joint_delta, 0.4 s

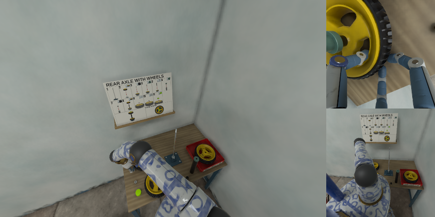R joints -45 81 14 63 -45 51 -45, 453 379 650, 21 -28 -94, -56 75 -35, 32, tips 0 -31 147, 16 13 144, -16 13 145. Torso joints 537. Base. Camera 26 152 1573, 78 0 -63, 0 -100 0

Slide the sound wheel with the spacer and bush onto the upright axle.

R502467503523507515500486t500515495i498489497m502488497 B500500500
